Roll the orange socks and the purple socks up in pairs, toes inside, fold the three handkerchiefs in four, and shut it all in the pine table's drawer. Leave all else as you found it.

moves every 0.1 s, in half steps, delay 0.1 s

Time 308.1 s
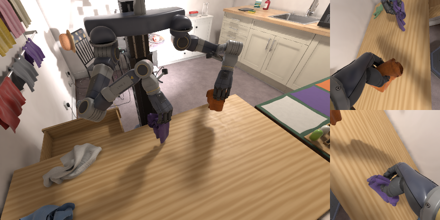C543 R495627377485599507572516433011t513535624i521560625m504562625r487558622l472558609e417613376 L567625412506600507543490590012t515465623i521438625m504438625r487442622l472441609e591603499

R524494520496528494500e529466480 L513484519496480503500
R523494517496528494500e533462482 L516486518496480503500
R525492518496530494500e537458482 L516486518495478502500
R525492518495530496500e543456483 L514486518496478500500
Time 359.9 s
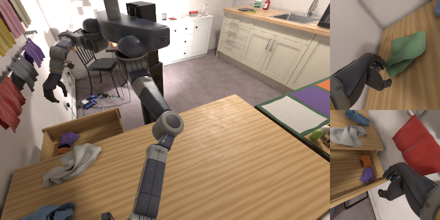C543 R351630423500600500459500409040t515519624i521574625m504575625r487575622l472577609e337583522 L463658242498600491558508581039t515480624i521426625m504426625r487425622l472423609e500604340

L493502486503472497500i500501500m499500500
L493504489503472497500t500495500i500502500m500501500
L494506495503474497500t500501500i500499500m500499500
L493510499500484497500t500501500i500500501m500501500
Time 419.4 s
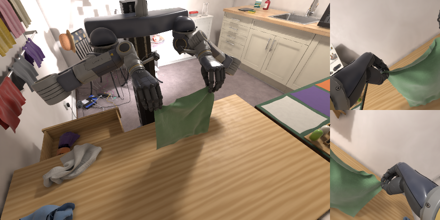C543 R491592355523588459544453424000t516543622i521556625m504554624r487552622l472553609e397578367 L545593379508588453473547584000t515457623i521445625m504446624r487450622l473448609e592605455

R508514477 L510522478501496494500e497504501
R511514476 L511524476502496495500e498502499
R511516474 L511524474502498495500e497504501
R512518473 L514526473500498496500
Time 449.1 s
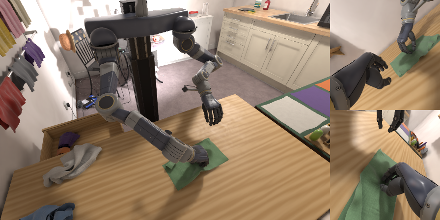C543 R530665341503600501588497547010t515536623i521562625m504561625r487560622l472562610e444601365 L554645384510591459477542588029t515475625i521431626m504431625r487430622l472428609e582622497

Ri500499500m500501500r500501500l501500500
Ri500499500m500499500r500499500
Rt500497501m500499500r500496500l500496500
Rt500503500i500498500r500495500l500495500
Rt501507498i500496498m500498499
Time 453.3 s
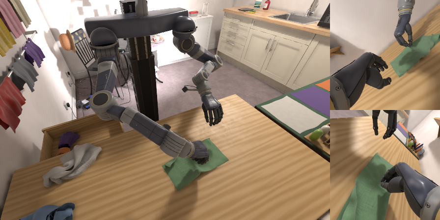C543 R528656340503600501589497546000t515544624i521554625m504551625r487551622l473553609e440596363 L554646384510591459477542588029t515475625i521431626m504431625r487430622l472428609e582621497

R449506471500506500500m500499500
R446506469500506500500
R448506470500506500500e469498497
R451506472500504500500
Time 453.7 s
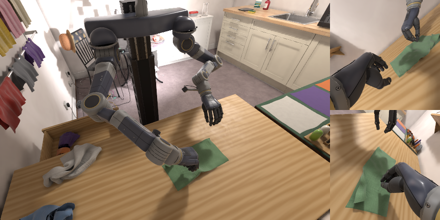C543 R517657333503600501591497542000t515544624i521554625m504551625r487551622l473553609e433598363 L554646384510591459477542588029t515475625i521431626m504431625r487430622l472428609e582621497

R455504473500504500500
R465506480500506500500
R475508487500506500500
R482510496
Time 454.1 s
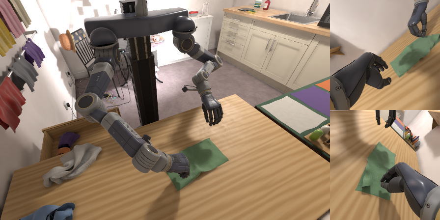C543 R509659328503600501592497539000t515543624i521554625m504551625r487551622l473553609e427598363 L554645384510591459477542588029t515475625i521431626m504431625r487430622l472428609e582621497

R488512503
R490510509
R490508513
R489504515
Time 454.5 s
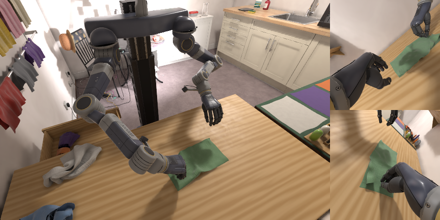C543 R506661328503600501592497538000t515543624i521554625m504551625r487551622l473553609e424600363 L554646384510591459477542588029t515475625i521431626m504431625r487430622l472428609e582621497

R491500516
R488498517
R487496518
R489496519
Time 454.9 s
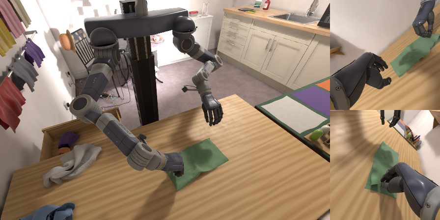C543 R504661331503600501592497538000t515543624i521554625m504551625r487551622l473553609e420601364 L554646384510591459477542588029t515475625i521431626m504431625r487430622l472428609e582621497

R490494517t501505498i499497499r500496500l500496500e481496503
R488494517t501509497i499495498m501498499e482494501
R491492516t501511496i499494498m501497499
R491492516
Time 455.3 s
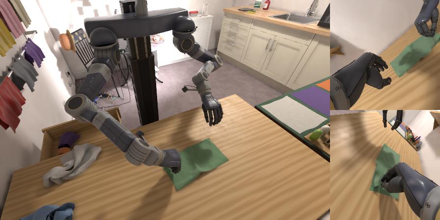C543 R502661335503600501592497538000t515544624i521554625m504551625r487547622l473550609e416600365 L554646384510591459477542588029t515475625i521431626m504431625r487430622l472428609e582621497

R489490515
R489492515r500504500l500502500
R489494515t501503499i500497499m500499499l500504500
R491498516t500502499i500498499
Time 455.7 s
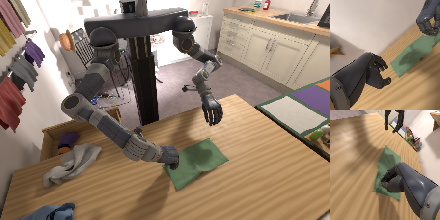C543 R500659338503600501592497538000t515545624i521554625m504551625r487549622l473550609e412600365 L554645384510591459477542588029t515475625i521431626m504431625r487430622l472428609e582621497

R489502515
R489506515
R490510513
R491510509
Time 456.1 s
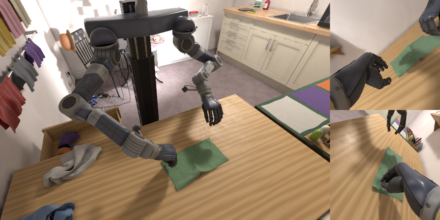C543 R498660341503600501592497538000t515544624i521554625m504551625r487551622l473553609e409601367 L554646384510591459477542588029t515475625i521431626m504431625r487430622l472428609e582621497

R495510507
R496510505
R499508502
R500506500
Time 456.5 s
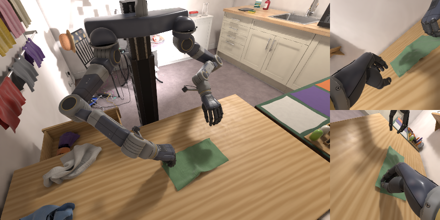C543 R497662342503600501592497538000t515544624i521554625m504551625r487551622l473553609e407603368 L554646384510591459477542588029t515475625i521431626m504431625r487430622l472428609e582621497

R500506500
R500506500t501507498i500495499r500496500l500496500e505498498
R500506500t501511496i500493498m500498499e503494497
Re503500499
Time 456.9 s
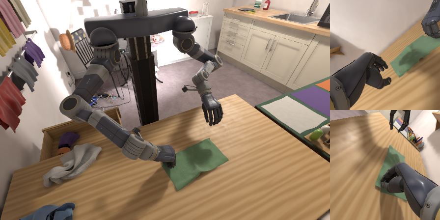C543 R497664341503600501592497538000t515544624i521554626m504551625r487549622l472551609e408603368 L554645384510591459477542588029t515475625i521431626m504431625r487430622l472428609e582621497

hold
R500492504t501506498i499496498m500499499r500502500l500501501
R503482508t500499500i499499499m500502500r500506500l499505501
R505470509t500492501i500503500m500506500r500510500l501507500
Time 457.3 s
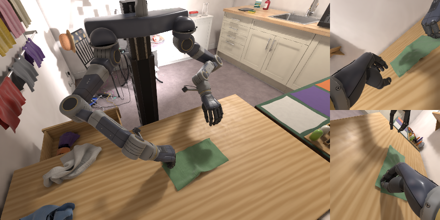C543 R498663342503600501592497538000t515545624i521554625m504551625r487548622l472550609e408603367 L554646384510591459477542588029t515475625i521431626m504431625r487430622l472428609e582621497

R506464511t500493501i500501500m500504500r500507500l499506500
R508462512t500491500i500505500m500506500r500508500l500505500
R508464512t500495500l500506500e499476493
R505478509e500484496
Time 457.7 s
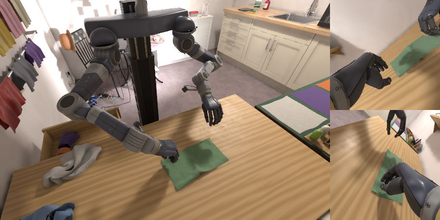C543 R499656344503600501592497538006t515536624i521557625m504557625r487558622l472558609e407600367 L554645384510591459477542588029t515475625i521431626m504431625r487430622l472428609e582621497

R500492504i500501500
hold
hold
R513500499t500496500i500503500m500504500r500503500l500504500
R529502498500498500500t500495500i500504500m500505500r500504500l500505500
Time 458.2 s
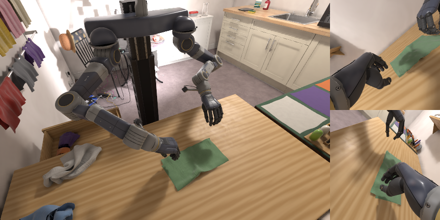C543 R500654345503600501592497538009t515535624i521559625m504559625r487560622l473562609e407598366 L554646384510591459477542588029t515475625i521431626m504431625r487430622l472428609e582621497

R540502498t500492500i500507500m500508500r500507500l500507500
R545502496500498500500t500496500i500504500m500504500r500503500l500503500
R548502495t500493500i500508500m500507500r500507500l500507500
R550502496498496499500t500496500i500504500m500503500r500504500l500504500
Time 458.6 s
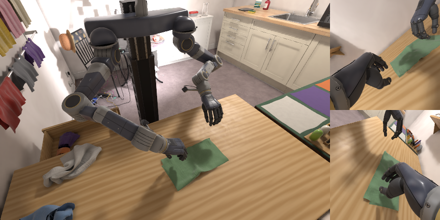C543 R508655343503600502592497539023t515528624i521565625m504566625r487566622l473568609e416598364 L554646384510591459477542588029t515475625i521431626m504431625r487430622l472428609e582621497

R549502498t500492500i500508500m500508500r500509500l500509500e556494492
R549502498500498500500t500496500i500503500m500503500r500503500l500503500e554492496
R547504497500498500500t500491500i500508500m500509500r500508500l500508500e555496498
R543504497t500497500i500503500m500503500r500503500l500503500e552498501
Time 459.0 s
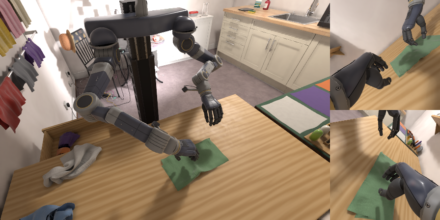C543 R519655342503600501591497541037t515521624i521573625m504573625r487574622l473576609e427597362 L554646384510591459477542588029t515475625i521431626m504431625r487430622l472428609e582621497

R537504497498498499500t500491500i500509500m500509500r500509500l500507500
R529504498499496497500t500497500i500503500m500503500r500503500l500503500
R521506498t501490500i500509500m500509500r500509500l501507500
R513506499500498500500
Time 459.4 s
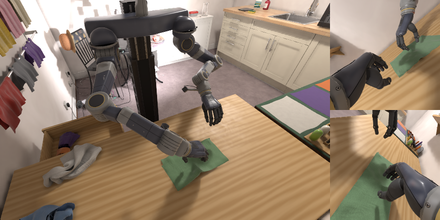C543 R528657341503600502590496543052t514514624i521580625m504581625r487581622l472582610e437597363 L554646384510591459477542588029t515475625i521431626m504431625r487430622l472428609e582621497

R504510502
R499516502t500498500l499503500
R497522501
R497524501
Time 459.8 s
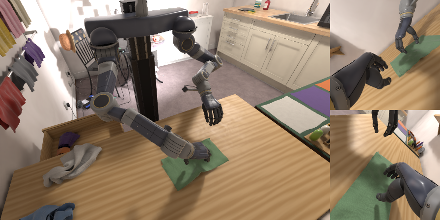C543 R530659341503600502590497544064t515507624i521586625m504586625r487587622l473588609e441598364 L554646384510591459477542588029t515475625i521431626m504431625r487430622l472428609e581621497

R497522501
R499520502t500502500i500499500r501499500l500498500
R501512503t500506500i500497500m500499500
Rt500503500m500497500r500497500l500498500
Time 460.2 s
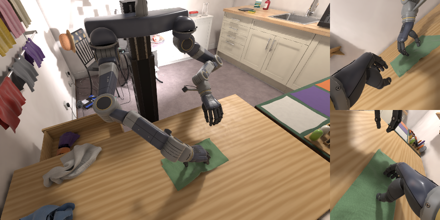C543 R530665341503600502590496544065t515507624i521586625m504587625r487587622l472589609e442601365 L554646384510591459477542588029t515475625i521431626m504431625r487430622l472428609e582621497

R501504503t500505500m500499500r500494500l500495500
R501504503501500498500i500498500m500497500r500497500l500497500
R503504503m500499500r500495500l500495500
Rt500509500i500496500m500498500
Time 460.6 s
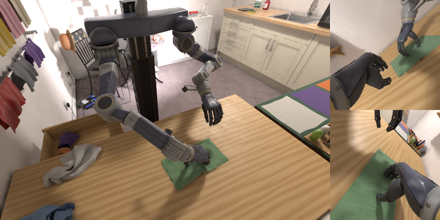C543 R530665341503600501590497544061t515508624i521583625m504585625r488582622l472583609e443601365 L554646384510591459477542588029t515475625i521431626m504431625r487430622l472428609e582621497

R502504505t500502500i500499500m500500501l500498500
Rt500506500i500497500m500498500r500497500l500498500
R502504505502500496500t500504500m500497500r500500499l501500500
R502504505m500499499r500498500l500498500
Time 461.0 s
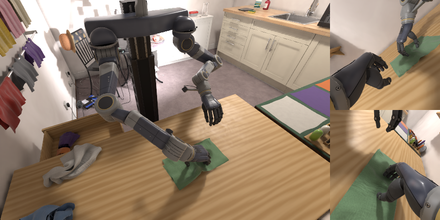C543 R531665341503600501590497544058t515509624i521581625m504583626r488579622l472581609e443601365 L554646384510591459477542588029t515475625i521431626m504431625r487430622l472428609e582621497

Rt501509500i500496500m500498500r500498500l500497500
R502504505t500506500m500495500l500498500
R502504505t500506500
R502504505t500505500i500497500m500495500r500498500l500498500
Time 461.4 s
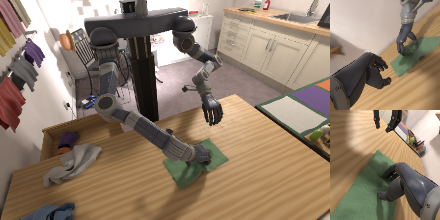C543 R532664342504600502590496544050t515513624i521576625m504580625r488576622l472578609e443601365 L554645384510591459477542588029t515475625i521431626m504431625r487430622l472428609e582621497

R502504505m500497500l500498500
R502504505502498496500t500505500i500497500m500496500r500497500l500497500
R502504505t500505500
R502504505501500498500t500505500i500497500m500496500r500497500l500497500
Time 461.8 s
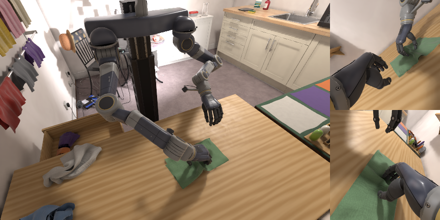C543 R533664342505600502590495544044t515515624i521573625m504574625r488574622l472576609e444602365 L554645384510591459477542588029t515475625i521431626m504431625r487430622l472428609e582621497

Rt501505500m500498500
R500506504t501505500i500497500m500497500r500497500l500497500
R502506505t501505500
Rt501505500
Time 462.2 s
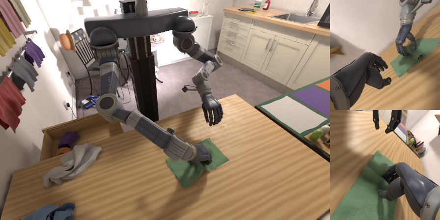C543 R533664342505600502590495544037t514518624i521570625m504570625r488571622l472573609e444602365 L554645384510591459477542588029t515475625i521431626m504431625r487430622l472428609e582621497

Rt500505500
Rt500505500
Rt501504500i500498500m500499500r500494500l500494500
R499506502501500498500t500503500i500499500m500500501r500499500l500499500
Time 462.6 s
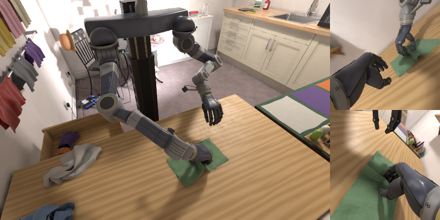C543 R534664343505600502590495544032t514521624i521569625m504569625r488570622l472572609e444602366 L554645384510591459477542588029t515475625i521431626m504431625r487430622l472428609e582621497

Rt501504500i500499500m500499500r500495500l500495500
R500506504i500499500m500499500r500501500l500501500
R500506504i500498500r500496500l500496500
R500506504t501508498i500496499m500497499r500497500l500497500
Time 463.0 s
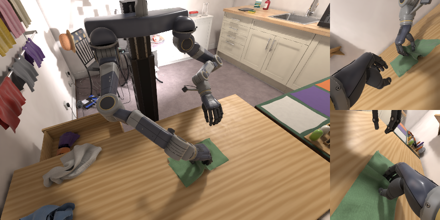C543 R534664343505600502590494544029t515523624i521567625m504568625r488566622l472568609e445602366 L554645384510591459477542588029t515475625i521431626m504431625r487430622l472428609e582621497

R500506504502500496500t500505500i500497500m500496500r500499500l500499500
R502504505t500504500
Rt500502501i500498501m500497501r500499500l501500500
R502504505t500503500m500498500r500499500
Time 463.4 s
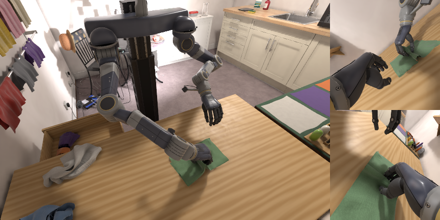C543 R535664343507600502590493544021t515528624i521564625m504564625r488564622l472566609e445602366 L554645384510591459477542588029t515475625i521431626m504431625r487430622l472428609e582621497

Rt500503499i500498499r500494500l500494500e507498499
R501506503t501508498i500495498m500497499r500494500l500493500
R501504503t501511497i500494498m500496498
R502504505t501509498m500497499
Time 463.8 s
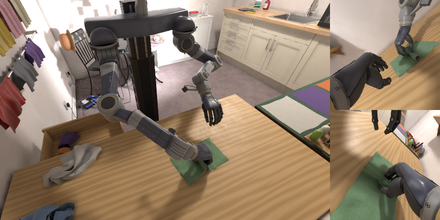C543 R536665343507600502590493544012t515533623i521560624m504561625r488558622l472560610e445602366 L554646384510591459477542588029t515475625i521431626m504431625r487430622l472428609e582621497

R502502505501500498500
R500500504m500499500r500499500
R500500504t500502500i500498500l500499500
R501500503501500498500t500502500m500499500r500498500
